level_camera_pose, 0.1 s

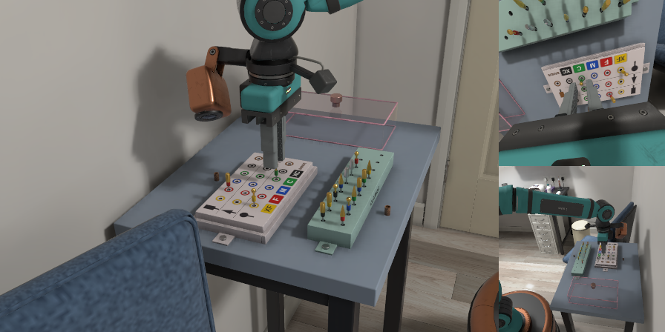R 20 379 742, 0 100 -1, -43 0 -90, 18. Camera 442, -2 47 88, 100 5 0
R505595436500600499457500410018

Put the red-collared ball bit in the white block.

R513589437
